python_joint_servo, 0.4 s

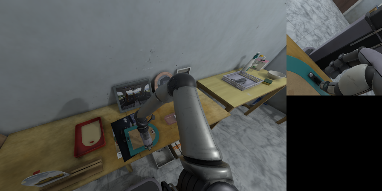R joints 118 20 21 109 -32 -57 -149, 320 -141 55, 0 0 -100, -100 1 0, 14, tips 12 26 105, 20 52 105, 5 52 105, -8 34 56. Torso joints 746. Base. Head -22 44. Camera 128 -32 683, 67 -27 -69, -37 -93 0
arm.servo_j([2.062, 0.354, 0.359, 1.906, -0.552, -0.991, -2.601])
arm.gripper.move(0.014)
arm.move_thumb(0.012, 0.026, 0.105)
arm.move_index(0.020, 0.052, 0.105)
arm.move_middle(0.005, 0.052, 0.105)
arm.move_ring(-0.008, 0.034, 0.056)
torso.move(0.746)
base.move(0.000, 0.000, 0.000)
head.move(-0.380, 0.765)

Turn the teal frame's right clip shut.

arm.servo_j([2.043, 0.353, 0.354, 1.898, -0.563, -0.976, -2.607])
arm.move_thumb(0.012, 0.026, 0.104)
arm.move_ring(-0.008, 0.034, 0.055)
head.move(-0.377, 0.765)
